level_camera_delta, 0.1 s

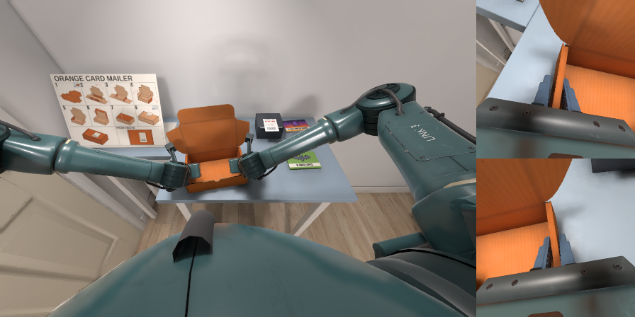R 13 487 407, -13 74 66, 98 -1 21, 15. L -192 496 372, -12 76 63, 98 0 19, 20. Base. Head -11 49. Camera 516, 0 75 66, 100 0 0

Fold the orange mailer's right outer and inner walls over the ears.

R500501500500500500501 L499502501500500500500 B500500500 E499500
